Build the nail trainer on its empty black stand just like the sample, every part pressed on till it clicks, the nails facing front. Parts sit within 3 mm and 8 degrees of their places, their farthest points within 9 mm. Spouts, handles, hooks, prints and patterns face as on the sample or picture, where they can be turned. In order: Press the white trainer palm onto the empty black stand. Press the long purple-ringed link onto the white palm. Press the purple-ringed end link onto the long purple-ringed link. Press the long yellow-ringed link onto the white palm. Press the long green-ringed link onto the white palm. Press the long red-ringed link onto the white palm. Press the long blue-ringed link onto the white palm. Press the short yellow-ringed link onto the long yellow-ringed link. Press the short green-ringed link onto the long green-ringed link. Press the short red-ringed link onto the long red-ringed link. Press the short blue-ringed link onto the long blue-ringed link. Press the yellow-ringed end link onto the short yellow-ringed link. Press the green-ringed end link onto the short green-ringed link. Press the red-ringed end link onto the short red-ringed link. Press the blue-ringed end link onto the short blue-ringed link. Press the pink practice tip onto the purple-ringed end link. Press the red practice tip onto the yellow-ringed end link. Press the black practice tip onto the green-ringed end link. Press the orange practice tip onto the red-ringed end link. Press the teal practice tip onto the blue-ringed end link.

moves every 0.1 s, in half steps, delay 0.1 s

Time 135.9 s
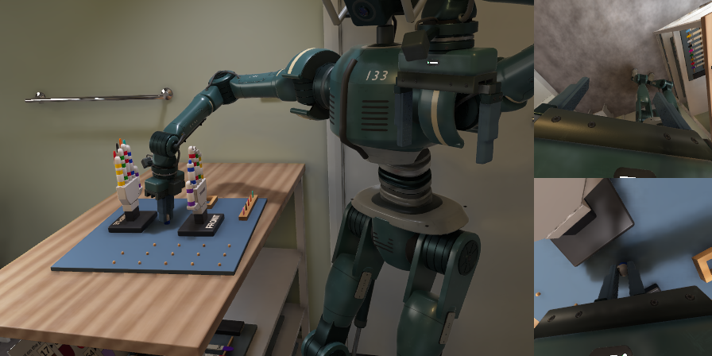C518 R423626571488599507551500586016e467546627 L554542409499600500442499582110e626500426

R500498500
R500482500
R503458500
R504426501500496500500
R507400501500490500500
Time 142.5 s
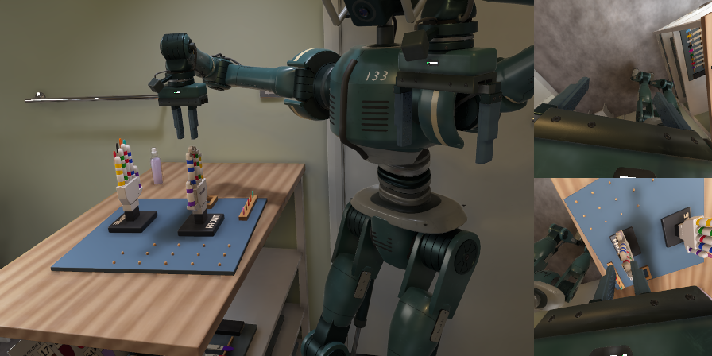C518 R448566553500600500406500533027e464535623 L553542409499600500443499582110e625501426

B496503454
B495504442
B495504434
B494504428
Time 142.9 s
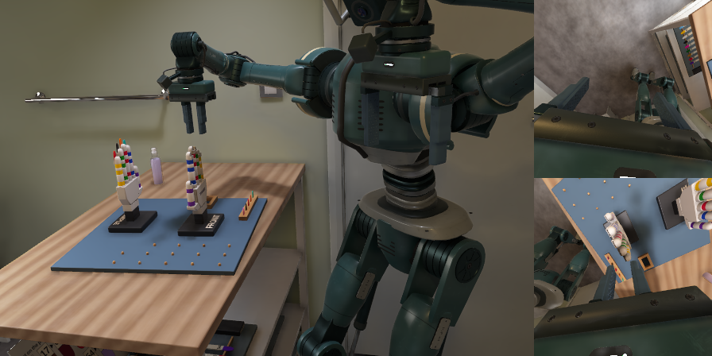C518 R453566568500600500411500545027e478535635 L539542412499600501453499588110e613501420

B494505425
B494505426
B495505431
B495504438
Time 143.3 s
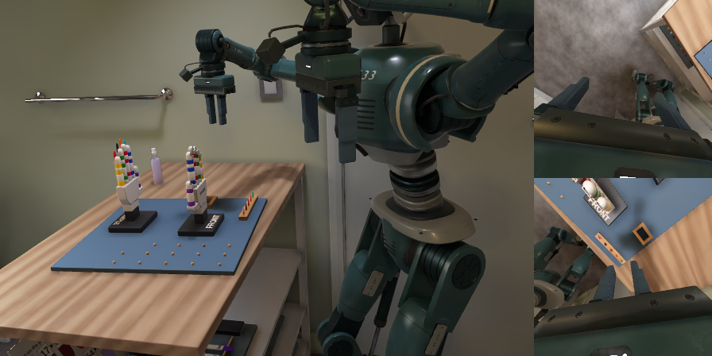C518 R465566593500600500422500563027e504535653 L516542422500600501474499596110e590500413

B496503447
B497502460
B498501473
B499501488
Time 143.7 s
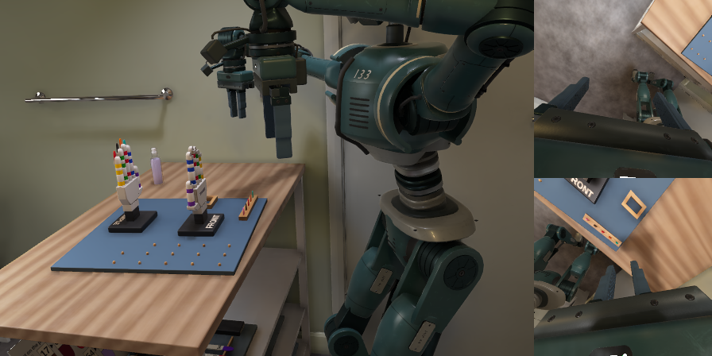C518 R477566609500600500433500575027e525535662 L500542432500600501489499599110e572500412

hold
hold
hold
hold
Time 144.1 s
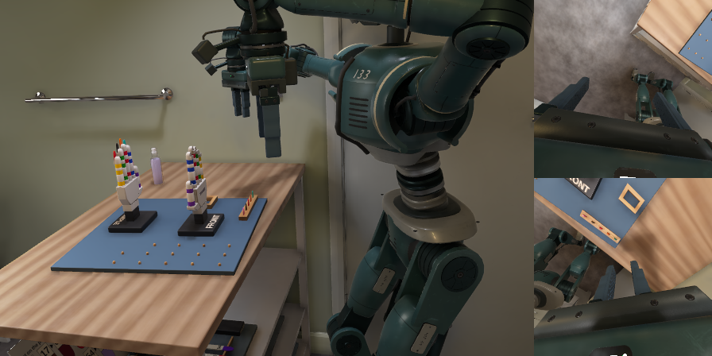C518 R479566610500600500435500576027e528535662 L498542433500600501491499600110e569501412

R499514492500496500489
R499530479500490500500
R498552455500478500500
R495566435502466501500
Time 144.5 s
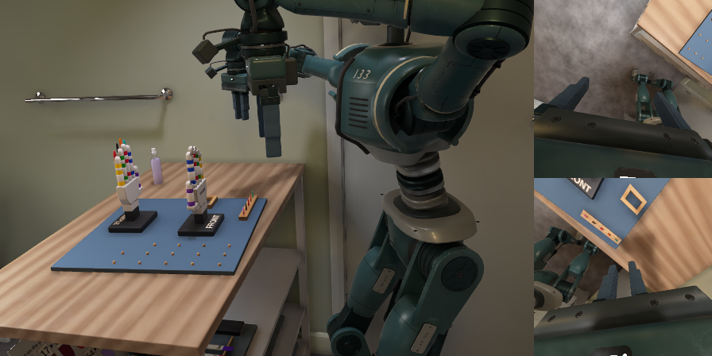C518 R479569608500600500433500574016e527536662 L498542433499600501491499600110e569501412

R495576422500460500500
R496580418500458500500
R496584418500458500500
R495586419500460500500
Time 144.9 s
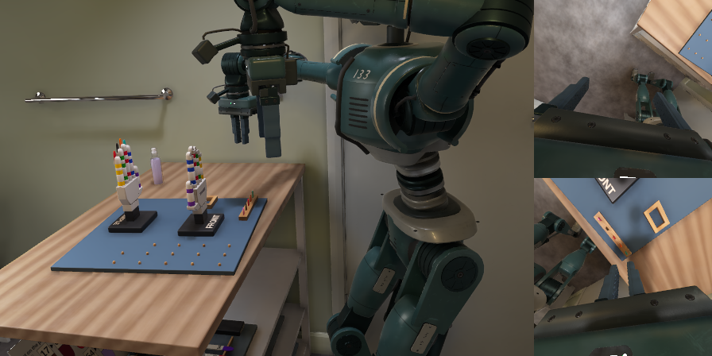C518 R478584593500600500415500553016e517540657 L498542433499600501491499600110e569501412

R493588425499464502500e448530454
R495592432499466502500e455530457
R497586446500472500500
R497574462500482500500
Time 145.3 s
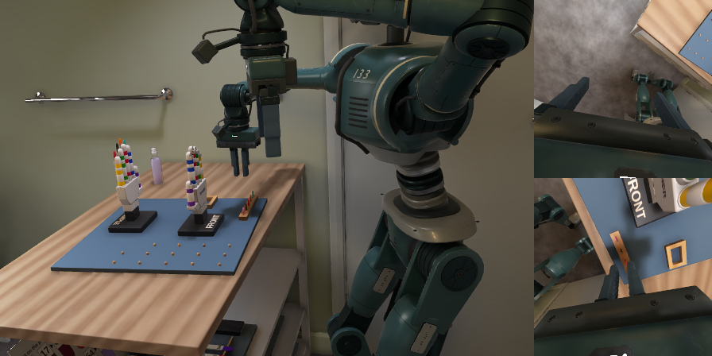C518 R477603577500600500404500527016e506546647 L498542433499600501491499600110e569500412

R499556479499490502500
R500542490499494502500
R500524497
R498514499
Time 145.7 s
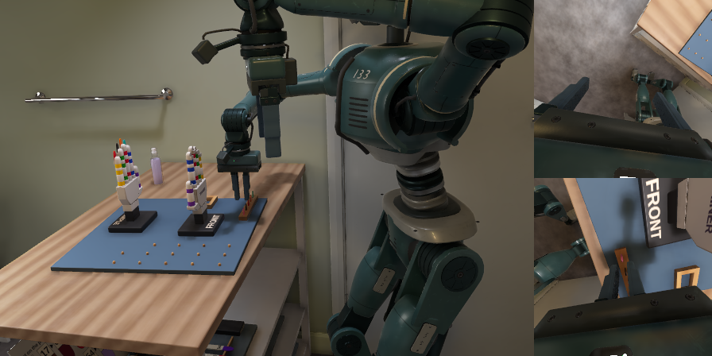C518 R477616571500600500402500518016e502552642 L498542433500600501491499600110e569501412

hold
R500502500
hold
hold
R503512500
